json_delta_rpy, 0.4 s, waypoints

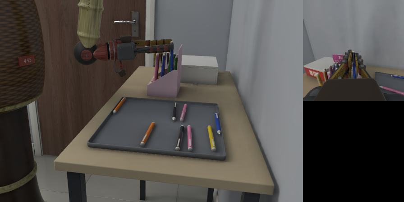R 552 298 186, 80 59 6, 59 -80 -4, 9. Base. Camera 893 -656 347, -36 87 -34, 92 39 2

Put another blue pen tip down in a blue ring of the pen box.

{"arm": {"position": {"x": 5.8, "y": 2.6, "z": -21.2}, "rotation": {"roll": 0.3, "pitch": 0.4, "yaw": 0.2}, "grip": 0.00}, "base": {"forward": -0.4, "left": 0.2, "turn_left": 0.0}}
